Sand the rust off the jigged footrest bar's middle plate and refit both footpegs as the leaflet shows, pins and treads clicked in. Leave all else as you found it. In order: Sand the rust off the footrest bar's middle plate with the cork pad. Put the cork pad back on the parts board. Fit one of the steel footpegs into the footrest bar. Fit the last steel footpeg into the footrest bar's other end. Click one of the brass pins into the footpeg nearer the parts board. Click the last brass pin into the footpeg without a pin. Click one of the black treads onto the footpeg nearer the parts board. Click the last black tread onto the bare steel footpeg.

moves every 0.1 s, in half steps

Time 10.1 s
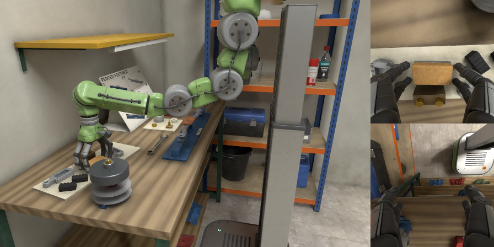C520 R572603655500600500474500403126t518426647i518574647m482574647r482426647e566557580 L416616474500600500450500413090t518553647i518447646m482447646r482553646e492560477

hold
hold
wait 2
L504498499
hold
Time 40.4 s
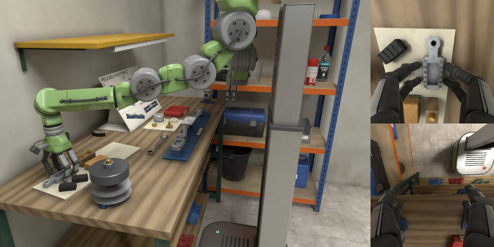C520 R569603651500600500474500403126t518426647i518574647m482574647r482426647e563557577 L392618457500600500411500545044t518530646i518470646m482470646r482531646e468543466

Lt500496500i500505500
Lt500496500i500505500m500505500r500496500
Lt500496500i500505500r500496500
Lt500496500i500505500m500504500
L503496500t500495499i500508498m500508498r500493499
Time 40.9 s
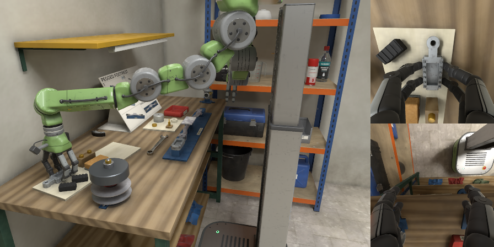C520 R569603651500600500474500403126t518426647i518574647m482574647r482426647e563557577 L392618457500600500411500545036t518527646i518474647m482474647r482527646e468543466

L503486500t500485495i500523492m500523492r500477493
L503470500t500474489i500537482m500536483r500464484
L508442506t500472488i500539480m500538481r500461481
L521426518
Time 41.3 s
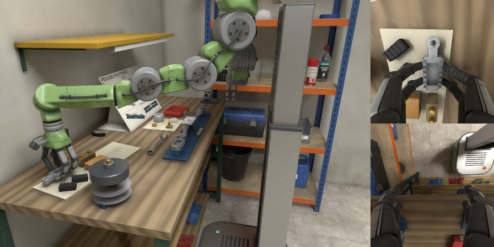C520 R569603651500600500474500403126t518426647i518574647m482574647r482426647e563557577 L392613457500600500411500545033t518525646i518476646m482476646r482525646e469543467

L548434540i500538481r500463482
L572458562
L586478574500498500500
L588490577
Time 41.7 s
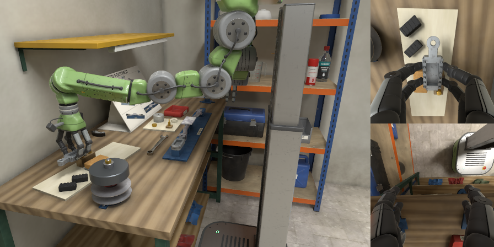C520 R569603651500600500474500403126t518426647i518574647m482574647r482426647e563557577 L405603468499600500411499545033t518525646i518476646m482476646r482525646e482548472

L590498579500498497500
L590498579500496497500
L588498577
L588498577502496499500
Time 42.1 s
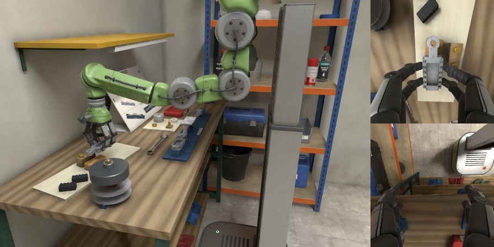C520 R569603652500600500474500403126t518426647i518574647m482574647r482426647e563557577 L423602484499600499410499543033t518525646i518476646m482476646r482525646e499554478

L588498577
L590498579500496497500
L590498579500496497500
L588498577502496499500
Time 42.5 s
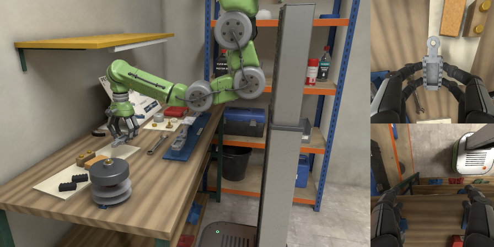C520 R569603652500600500474500403126t518426647i518574647m482574647r482426647e563557577 L440602500499600499409499540033t518525646i518476646m482476646r482525646e513557481

L588498577502496499500
L588498577
L590498576500496497500
L590498576502496499500
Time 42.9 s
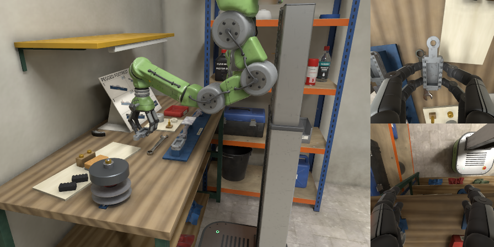C520 R569603652500600500474500403126t518426647i518574647m482574647r482426647e563557577 L458602516499600499408499538033t518525646i518476646m482476646r482525646e524559481

L588498577502496499500
L588498577502496499500
L588498580500496497500
L585498580502496499500e511500509
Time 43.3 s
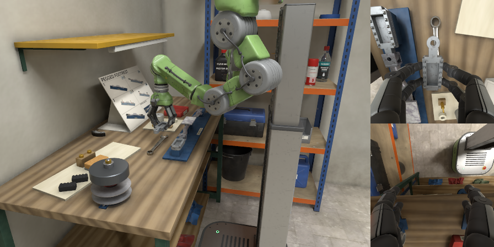C520 R570603652500600500474500403126t518426647i518574647m482574647r482426647e563557577 L476602532499600499407500536033t518525646i518476646m482476646r482525646e530561481

L581498584502496499500e505496514
L578498586502496499500e500494524
L573498593e492498539
L567498595502496499500e490500549
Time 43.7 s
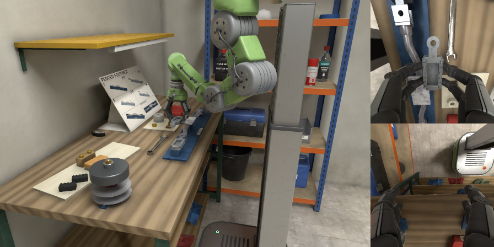C520 R570603652500600500474500403126t518426647i518574647m482574647r482426647e563557577 L492601549499600499406500533033t518525646i518476646m482476646r482525646e530560487

L561498598
L557498602502496499500
L551498604502496499500
L547498605
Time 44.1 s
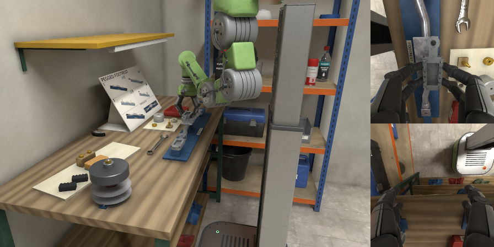C520 R570603652500600500474500403126t518426647i518574647m482574647r482426647e563558577 L503602570500600499405500531033t518525646i518476646m482476646r482525646e528560501

L545498607503496500500
L544496608503496500500
L544496608503496500500
L541496608504496499500
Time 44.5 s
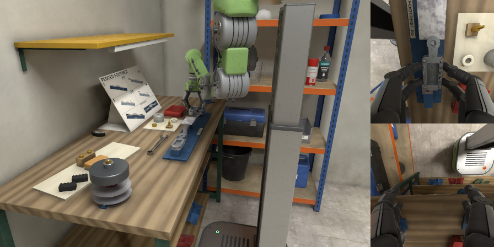C520 R570603652500600500474500403126t518426647i518574647m482574647r482426647e563558577 L512602592500600498404500528033t518525646i518476646m482476646r482525646e528557520

L542498609
L542496606503498500500
L542498606503498500500
L541500602
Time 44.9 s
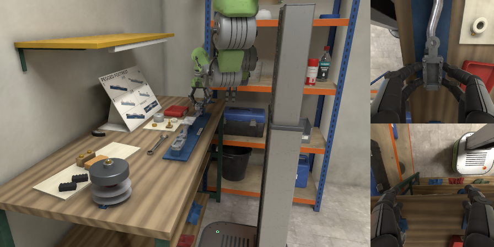C520 R569603652500600500474500403126t518426647i518574647m482574647r482426647e563558576 L520602614500600498404500527033t518525646i518476646m482476646r482525646e529548539

L534512585
L524522558
L515530529
L505530509
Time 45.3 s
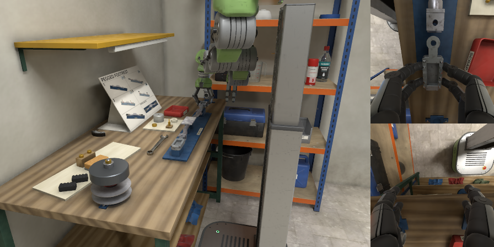C520 R570603652500600500474500403126t518426647i518574647m482574647r482426647e563558576 L526606628500600499404500526033t518525646i518476646m482476646r482525646e531537551

L502520499
hold
hold
hold
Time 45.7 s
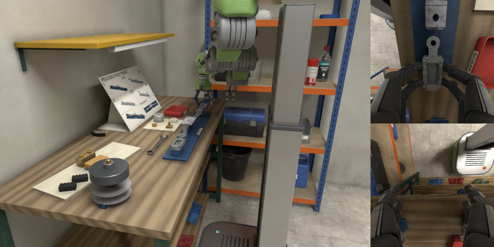C520 R569603652500600500474500403126t518426647i518574647m482574647r482426647e563558576 L526609628500600500404500526033t518525646i518476646m482476646r482525646e531537551

hold
hold
L500496494
L499496493
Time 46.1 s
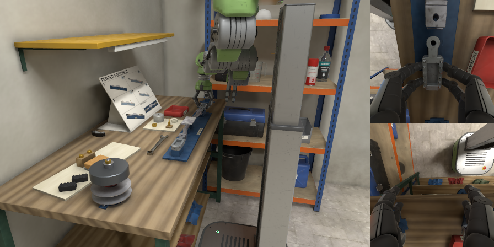C520 R570603652500600500474500403126t518426647i518574647m482574647r482426647e563558576 L526609628500600500404500526033t518525646i518476646m482476646r482525646e531538551

hold
hold
hold
L498500491500498500500
L495502486
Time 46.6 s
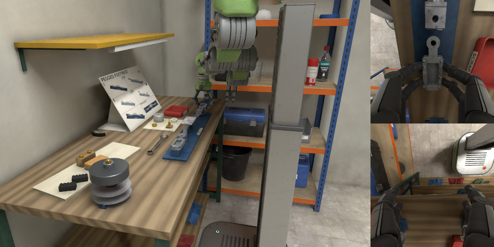C520 R570603652500600500474500403126t518426647i518574647m482574647r482426647e563558576 L525609628500600500403500526033t518525646i518476646m482476646r482525646e531539551

L494504478
L493502474
L493502471
L493502471
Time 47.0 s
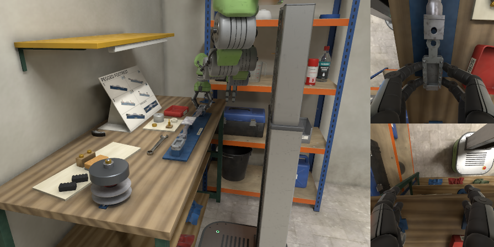C520 R570603652500600500474500403126t518426647i518574647m482574647r482426647e563557576 L524610623500600500403500525033t518525646i518476646m482476646r482525646e531545546

L496502474
L497502479
L498502486
hold
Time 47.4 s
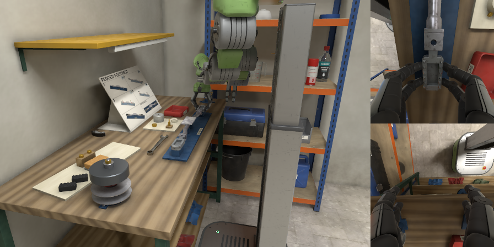C520 R570603652500600500474500403126t518426647i518574647m482574647r482426647e563558576 L523610620500600500403500525033t518525646i518476646m482476646r482525646e530548543

hold
L502500496
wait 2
L502502496t500480492i500530487m500529488r500471488
Lt500493498i500511497m500511497r500489497
Lt500501500i500499500m500499500r500501500
Lt500501500i500499500m500499500r500501500
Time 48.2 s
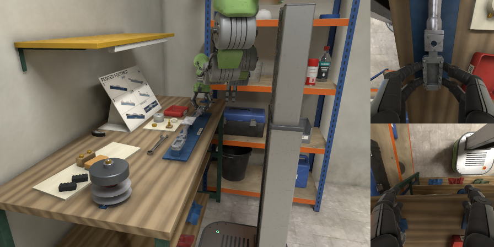C520 R570603652500600500474500403126t518426647i518574647m482574647r482426647e563558576 L523610620500600500403500525035t518526646i518475646m482475646r482527646e530549543

Lt500501500i500499500m500499500r500501500
Lt500502500i500498500m500498500r500501500
Lt500504500i500494500m500494500r500504500
Lt500505500i500493500m500494500r500505500
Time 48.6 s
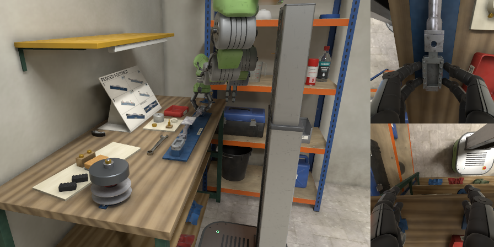C520 R570603652500600500474500403126t518426647i518574647m482574647r482426647e563558576 L523610619500600500403500525041t518529646i518472646m482472646r482529646e530549542

Li500496500r500504500
hold
L502496499t500500501
L502490499r500500501
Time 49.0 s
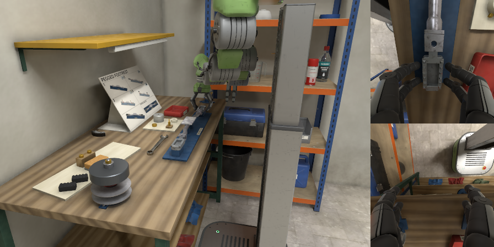C520 R570603652500600500474500403126t518426647i518574647m482574647r482426647e563558576 L523610620500600500403500525049t518533646i518468646m482468646r482532646e530549543

L500480497
L500466497
L500458497
L502462499
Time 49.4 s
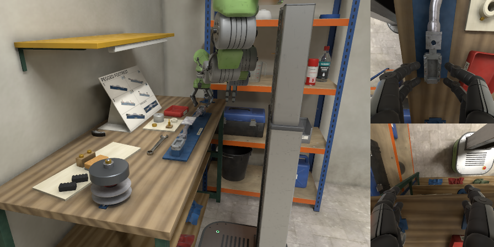C520 R570603652500600500474500403126t518426647i518574647m482574647r482426647e563558576 L523604620500600500403500526048t518532647i518468646m482468646r482532647e530547543

L500472497
L502484499
hold
hold
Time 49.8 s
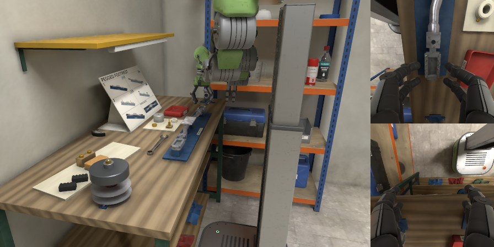C520 R570603652500600500474500403126t518426647i518574647m482574647r482426647e563558576 L523601620500600500403500525048t518532647i518468646m482468646r482532647e530546543

hold
Lt500501500
Lt500506502i500494502m500494502r500506501
Lt500520504i500480504m500481504r500519503
Lt500529502i500467502m500467502r500533502
Lt500532498i500466498m500466498r500534498
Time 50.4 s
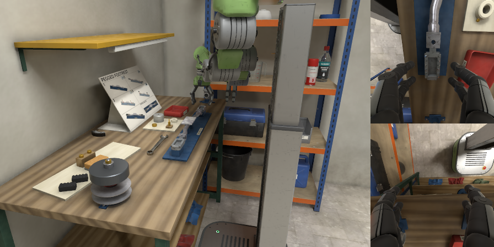C520 R570603652500600500474500403126t518426647i518574647m482574647r482426647e563558576 L523601620500600500403500525085t518551650i518449650m482450650r482550650e530546543

Lt500523496i500477496m500476496r500524496
hold
Lm500496499
hold
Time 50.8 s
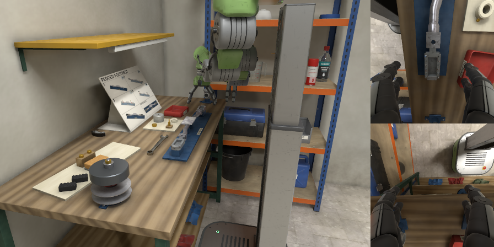C520 R570603652500600500474500403126t518426647i518574647m482574647r482426647e563558576 L523601620500600500403500525126t518574647i518427647m482426647r482574646e530546543

Li500499500
L500498494t500494500i500503500m500503500r500497500
L494498481t500487500i500509500m500509500r500491500
L487498464t500488500i500512500m500512500r500488500
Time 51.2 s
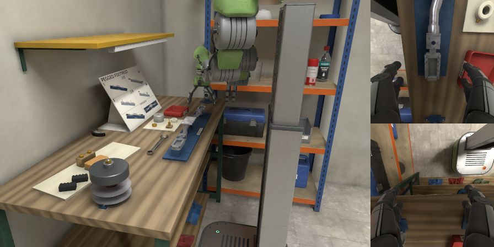C520 R570603652500600500474500403126t518426647i518574647m482574647r482426647e563558576 L522601619500600500403500526121t518567647i518431647m482430647r482570647e530547542

L478500435t500491500i500511500m500511500r500488500
L468500411t500494500i500511500m500511500r500488500
L463500397t500496500i500511500m500511500r500488500
L462500392t500496500i500511500m500511500r500488500
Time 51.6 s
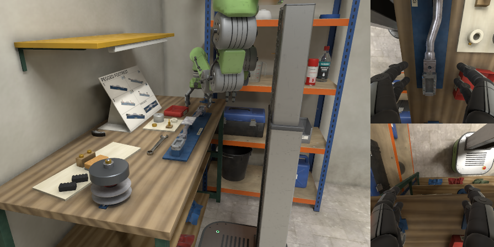C520 R569603652500600500474500403126t518426647i518574647m482574647r482426647e563557576 L516601603500600501403500525096t518557647i518445647m482445647r482554647e528556528

L462502392497498500500t500495500i500511500m500511500r500488498
L462502395t500493500i500511495m500511495r500488493
L461500394t500492500i500511491m500511491r500487488
Re500502500 L461500394t500491499i500512485m500512485r500488486e503502415
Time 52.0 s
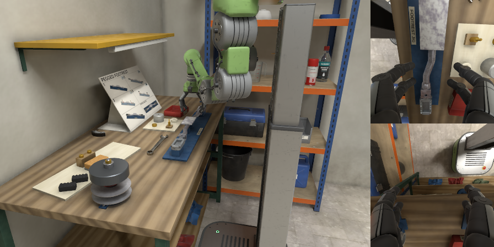C520 R570603652500600500474500403126t518426647i518574647m482574647r482426647e563558577 L508601582500600501403500525073t518549647i518460643m482460643r482538640e527561510

L458502394t500491495i500511488m500511488r500489490
L455502396498498501500t500491491i500511492m500511492r500490495
L449504399t500491489i500510498m500511498r500491499
L443502401497498500500t500488489i500506500m500506500r500495500
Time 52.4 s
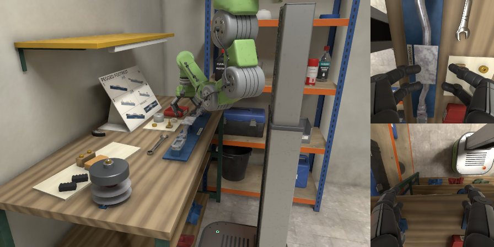C520 R570603652500600500474500403126t518426647i518574647m482574647r482426647e563558577 L498601561500600501403500524047t518537638i518473631m482473631r482525631e529562493

L437504406t500490492i500505500m500505500r500495500
L431504412t500492496i500505500m500505500
L422504417498498501500t500493499r500497500
L418506421t500494500
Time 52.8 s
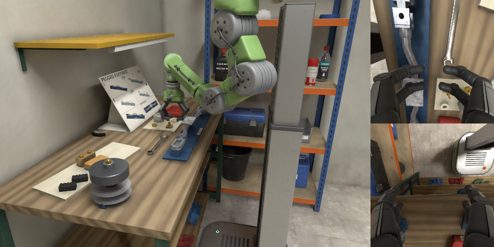C520 R570603652500600500474500403126t518426647i518574647m482574647r482426647e563558577 L484602543501600501403500523030t518525631i518480631m482480631r482520631e530562484

L413506427t500495500
L411506431t500501500
L407506435498498501500t500496497i500508496m500508496r500492496
L405506437t500498500i500500499m500500499r500500501
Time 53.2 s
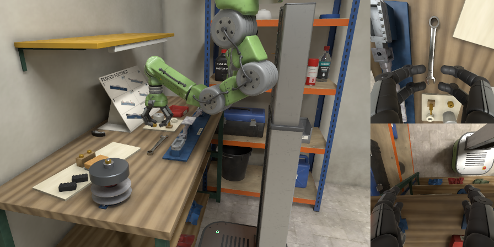C520 R570603652500600500474500403126t518426647i518574647m482574647r482426647e563558577 L466603529501600501402501522023t518522630i518482630m482482630r482518630e525561484

L405506437i500499500m500498500r500501500
L405506437t500500501i500496502r500504502
L405506437m500498501
L407506435500498503500
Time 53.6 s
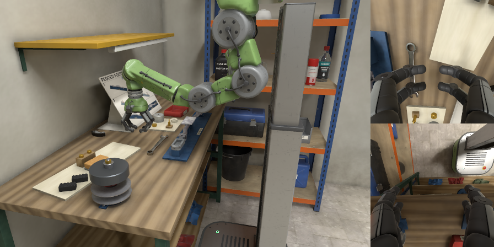C520 R569603652500600500474500403126t518426647i518574647m482574647r482426647e563558577 L447605516501600500402501522022t518519631i518481630m482481630r482519631e514559485

L407504435
L405504437498498501500
L405504437
L406504438
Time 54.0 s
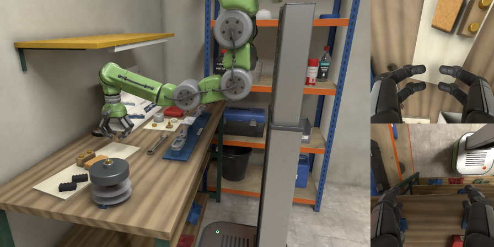C520 R569603652500600500474500403126t518426647i518574647m482574647r482426647e563558577 L427606504501600500402501521022t518519630i518481631m482481630r482519631e500556485

L409504438500498503500
L413502440
L432502453
L455500470
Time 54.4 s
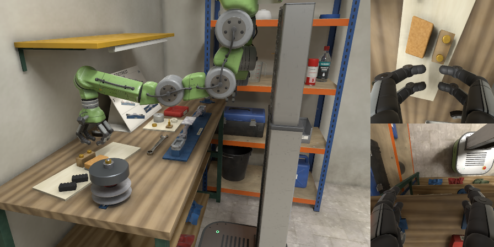C520 R569603652500600500474500403126t518426647i518574647m482574647r482426647e563558577 L410607493501600500402501520022t518519630i518481631m482481630r482519631e486552482

L478500484
hold
hold
hold
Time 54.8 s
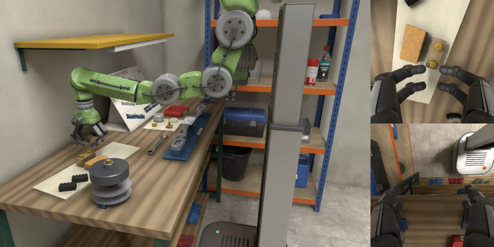C520 R569603652500600500474500403126t518426647i518574647m482574647r482426647e563558577 L407607491501600500402501520022t518519630i518481631m482481630r482519631e484551481

hold
hold
L501500502
hold
L503500500
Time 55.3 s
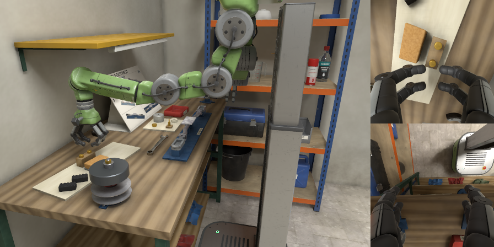C520 R569603652500600500474500403126t518426647i518574647m482574647r482426647e563558577 L407607491500600500402500520022t518519630i518481631m482481630r482519631e484551482

hold
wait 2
L502512499
L500526497
L500532497
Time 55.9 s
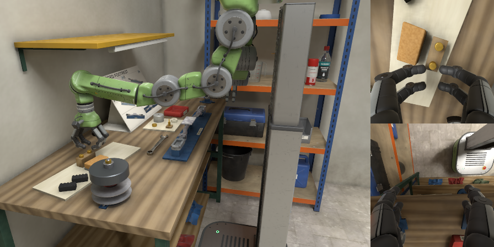C520 R569603652500600500474500403126t518426647i518574647m482574647r482426647e563558577 L407611491501600500402501520022t518519630i518481631m482481630r482519631e484552482

L502524499
L502514499
hold
hold
hold
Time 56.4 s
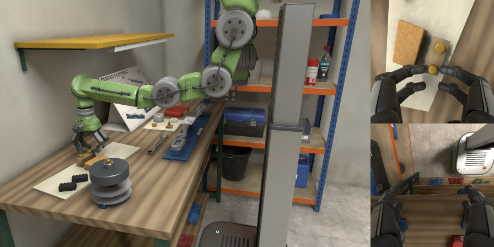C520 R569603652500600500474500403126t518426647i518574647m482574647r482426647e563558577 L407614491500600500402500520022t518519630i518481631m482481630r482519631e484554481

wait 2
Lt500494500i500505500m500505500r500495500
hold
Li500505500m500505500r500495500
Lt500497500i500505500m500505500r500495500
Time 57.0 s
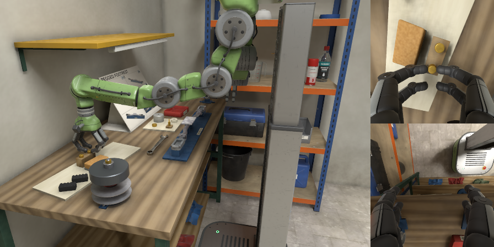C520 R569603652500600500474500403126t518426647i518574647m482574647r482426647e563558577 L407614491500600500402500520013t518514631i518485631m482485630r482515631e484554481

Lt500502500i500501500m500505500r500495500
L500498500m500505500r500495500
Li500499499m500505500r500495500
Lt500501500m500505500r500495500
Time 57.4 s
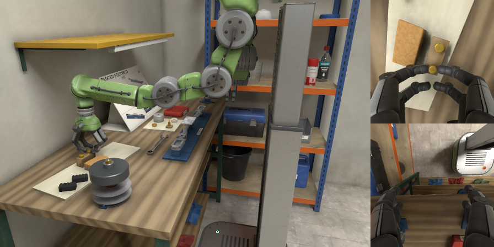C520 R569603652500600500474500403126t518426647i518574647m482574647r482426647e563558577 L407613491500600500402500520015t518516631i518485631m482491630r482509631e483553482

L503498500m500505500r500495500
Lt500497499i500504499m500502499r500498498
Lt500493498i500509497m500506496r500494496
Lt500497500i500502500m500503499r500497499
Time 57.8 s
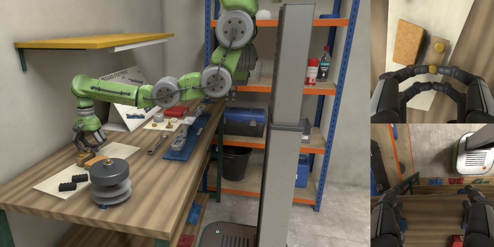C520 R569603652500600500474500403126t518426647i518574647m482574647r482426647e563558577 L407613491500600500402500520011t518514630i518487630m482494630r482507630e484554482

Lt500498499i500502499m500503499r500497499
Lt500495497i500506496m500507496r500493496
Lt500493496i500511494m500511493r500489493
Lt500493496i500511494m500511493r500489493
L502494499t500493496i500512494m500512493r500488493
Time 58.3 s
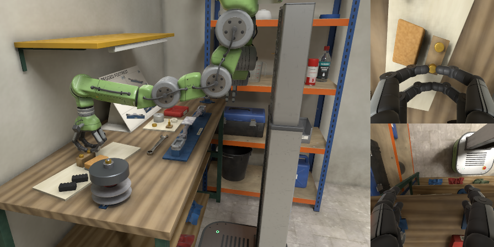C520 R569603652500600500474500403126t518426647i518574647m482574647r482426647e563558577 L407613491500600500402500520010t518513630i518487630m482495630r482506630e484554482

L502486499
L502478499
L503476497
L502472499
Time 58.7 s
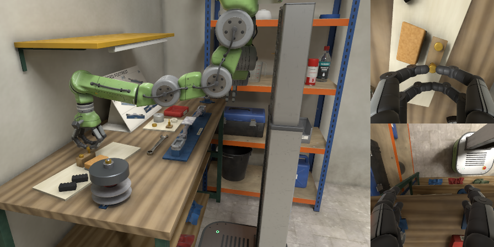C520 R569603652500600500474500403126t518426647i518574647m482574647r482426647e563558577 L407609491500600500402500520010t518513630i518487630m482495630r482506630e484552481

L502466499
L503464500
L503466500
L503476500
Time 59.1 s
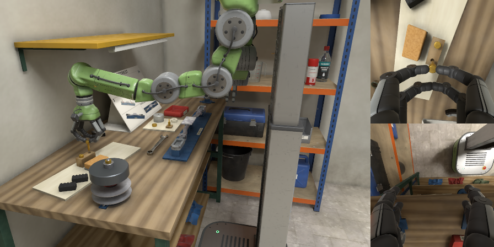C520 R569603652500600500474500403126t518426647i518574647m482574647r482426647e563558577 L407602491500600500402500520010t518513630i518487630m482495630r482506630e483550482

hold
L502496499
hold
hold
L514498501
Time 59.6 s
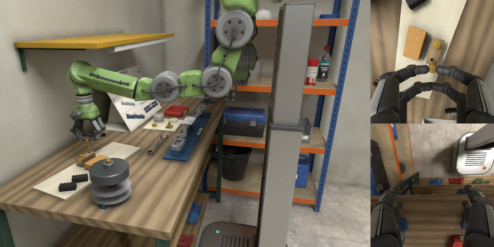C520 R569603652500600500474500403126t518426647i518574647m482574647r482426647e563558577 L407602491500600500402500520010t518513630i518487630m482495630r482506630e483549482

L529496506500496500500
L552496513500482500500
L568496517500464500500
L585496521500442500500
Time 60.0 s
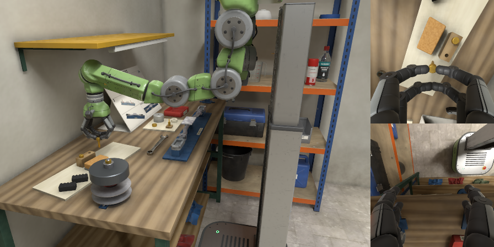C520 R569603652500600500474500403126t518426647i518574647m482574647r482426647e563558577 L418601494500600500400500502010t518513630i518487630m482495630r482506630e491553482

L592494523500426500500
L596496525500416500500
L596496525500414497500
L596496525500414497500
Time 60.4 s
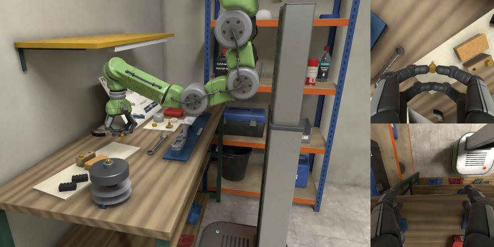C520 R570603652500600500474500403126t518426647i518574647m482574647r482426647e563558577 L438600499499600500415499447010t518513630i518487630m482495630r482506630e508560482

L595496526500414497500
L597496527502414499500
L596496525502414499500
L596496525500414497500
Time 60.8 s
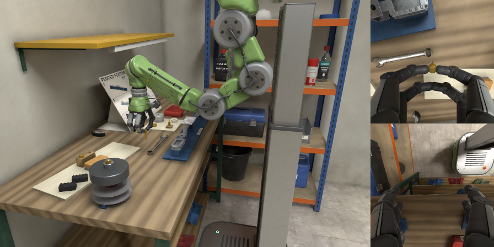C520 R569603652500600500474500403126t518426647i518574647m482574647r482426647e563558577 L457599505499600500460499408010t518513630i518487630m482495630r482506630e523564480

L596496525500414497500
L600496527502414499500
L600498527502420499500
L600498527500442497500
